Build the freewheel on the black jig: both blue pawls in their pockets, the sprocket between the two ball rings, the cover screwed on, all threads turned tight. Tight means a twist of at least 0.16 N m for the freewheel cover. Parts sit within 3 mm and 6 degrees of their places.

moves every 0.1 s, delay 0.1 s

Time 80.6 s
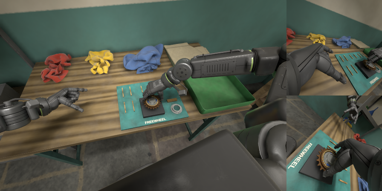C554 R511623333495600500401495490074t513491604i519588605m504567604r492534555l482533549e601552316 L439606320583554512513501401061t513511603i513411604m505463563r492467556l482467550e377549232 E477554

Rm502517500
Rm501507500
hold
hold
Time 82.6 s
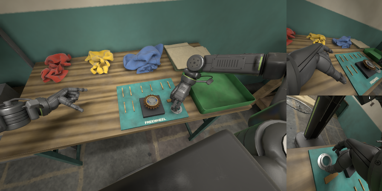C554 R543630331499600499440498420054t512506605i519573605m505573605r492534556l483533550e606554310 L439606320583554512513501401061t513511603i513411604m505463563r492467556l482467550e377549232 E477554

R500500499
hold
hold
R501508499
R501515499501499500500
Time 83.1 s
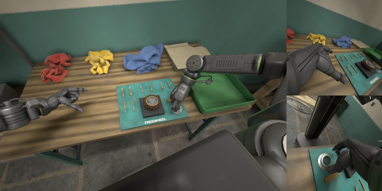C554 R543630331500600498441498420054t512506605i519573605m505573606r492534556l483533550e606554310 L439606320583554512513501401061t513511603i513411604m505463563r492467556l482467550e377549232 E477554

R501519499
R500517499
R500513499
R500508499
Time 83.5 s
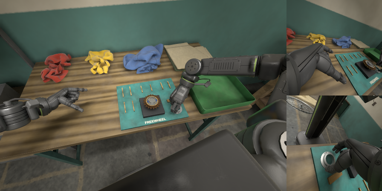C554 R543635331500600499441499419054t512506605i519573605m505573606r492534556l483533550e604555312 L439606320583554512513501401061t513511603i513411604m505463563r492467556l482467550e377549232 E477554

R500505499
hold
hold
hold
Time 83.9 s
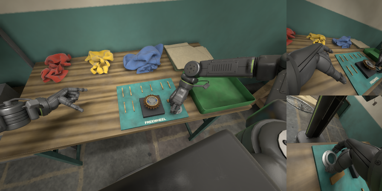C554 R543637331500600499441499419054t512506605i519573605m505573606r492534556l483533550e604556312 L439606320583554512513501401061t513511603i513411604m505463563r492467556l482467550e377549232 E477554

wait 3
Rt500505500i500496500m500495500
hold
Ri501496500m500495500
Rt500504500i501496500m500495500
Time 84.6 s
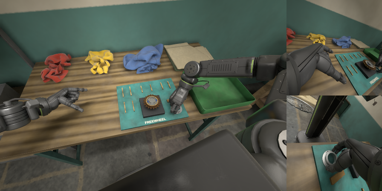C554 R543638331500600499441499419046t513510605i520569606m505569606r492534556l483533550e604556312 L439606320583554512513501401061t513511603i513411604m505463563r492467556l482467550e377549232 E477554

Rt500504500i500495500m500495500
Rt500499500i500495500m501500500
Ri500495500
Ri500494500
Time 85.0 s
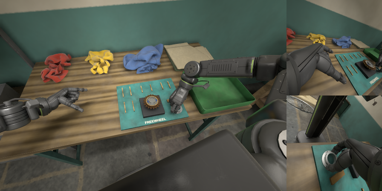C554 R543637331499600499441499419043t513510605i520564606m505567606r492534556l483533550e604556312 L439606320583554512513501401061t513511603i513411604m505463563r492467556l482467550e377549232 E477554

Rt500503500i500498500m500498500
Rt501509499i499497499m499495499r500500498l500500498
Rt501513499i499496499m499494499
Rr500500497l500500498
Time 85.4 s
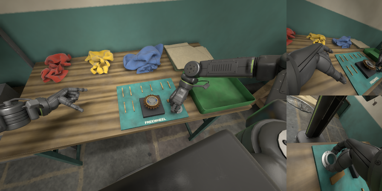C554 R543637331499600499441499419041t513511605i520562605m505566606r492534554l482533549e604556312 L439606320583554512513501401061t513511603i513411604m505463563r492467556l482467550e377549232 E477554

Ri500494499m500493498l500500498
Rt501511499i499491499r500500498
Rr500500498l500500498
hold
Rr500500498l500500498
hold
Ri499493498r500500498l500501498
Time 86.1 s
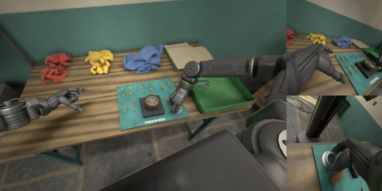C554 R543637331500600499441499419038t512512605i520562606m505563605r492534550l482533545e604556312 L439606320583554512513501401061t513511603i513411604m505463563r492467556l482467550e377549232 E477554

hold
R500498499
R500490499500498500500m500497500r499501499l500501499
R500477499500495501500
R496463499500485501500
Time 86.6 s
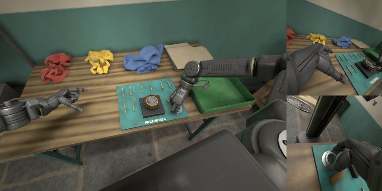C554 R543637331500600499442499419038t512512605i520563605m505563605r492534549l482534544e604556312 L439606320583554512513501401061t513511603i513411604m505463563r492467556l482467550e377549232 E477554

R488451499500470500500e487485515
R473452501500458500500t500512498r500501499
R455463503500451499500e438464550
R441477504500450499500e416458556
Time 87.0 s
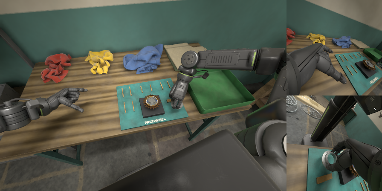C554 R539625331499600499464499407038t512512605i520563605m505563605r491535548l482535543e601553315 L439606320583554512513501401061t513511603i513411604m505463563r492467556l482467550e377549232 E477554

R435487505501451499500e400455551
R440492504501458499500e403462537
R453495502501467500500e421471522
R468496500500478500500e442482512
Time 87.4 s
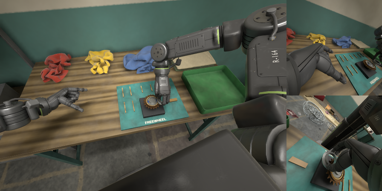C554 R521619332500600499517499401038t512512604i520563605m505563605r491535547l482535543e574540330 L439606320583554512513501401061t513511603i513411604m505463563r492467556l482467550e378549232 E477554

R480497500500486500500e463490506
R489498500500492500500e477494503
R494499500500495501500t502511499r500501499e488496501
hold
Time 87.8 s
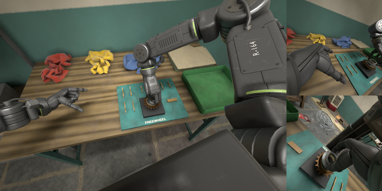C554 R512618332501600499536499407038t512512604i520563605m505563605r491535547l482535543e559535333 L439606320583554512513501401061t513511603i513411604m505463563r492467556l482467550e378549232 E477554

R498499499
hold
hold
hold
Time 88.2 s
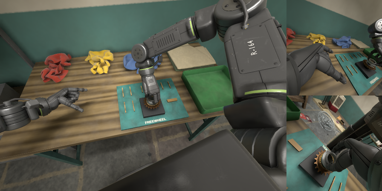C554 R511618332500600499539499408038t512512605i520563605m505563605r492536547l482535543e557534333 L439606320583554512513501401061t513511603i513411604m505463563r492467556l482467550e378549232 E477554

hold
R501503499501500500500
R501507498
R501508498
R500507498
